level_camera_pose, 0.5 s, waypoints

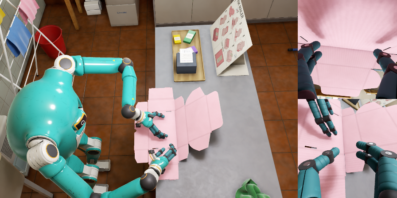R -4 1280 534, 36 45 82, 82 -58 -4, 33, tips 0 -25 144, 12 26 146, -12 26 146. L -22 1350 697, 72 70 -1, -4 6 100, 110, tips 0 64 146, 12 -63 147, -12 -63 147. Base. Camera 1386, -6 84 54, 100 7 0
R499820384536545582582442496033t500500500i500500500m500500500 L495838424572570499496506600110t500500500i500500500m500500500 B500500500

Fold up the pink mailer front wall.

R478826390536552577520415548040t500496501i500502501m500502501 L495834426557582498496505600110
